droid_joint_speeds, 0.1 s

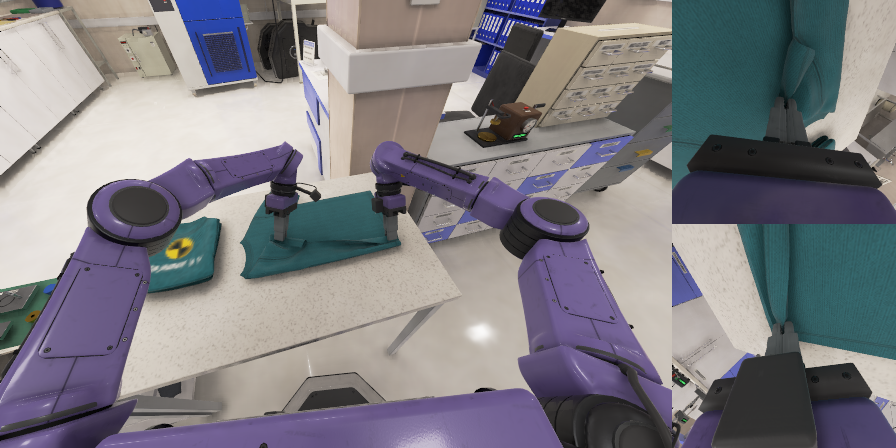R joints 90 31 83 72 -17 -142 -3, 503 -199 24, -49 -9 -86, 85 16 -50, 4. L joints 106 5 49 55 93 123 -118, 528 117 25, -47 19 -86, -81 31 50, 4. Torso joints 626. Base. Head -5 50. Camera 127 -7 538, 64 -6 -77, -9 -100 0

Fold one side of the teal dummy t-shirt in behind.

[-0.10, 0.23, 0.25, 0.37, -0.48, 0.30, -0.08, 0.73, 0.10, 0.25, 0.20, 0.39, 0.02, -0.43, 0.44, 0.72, 0.000, 0.000, 0.000, 0.00, 0.00, 0.00]
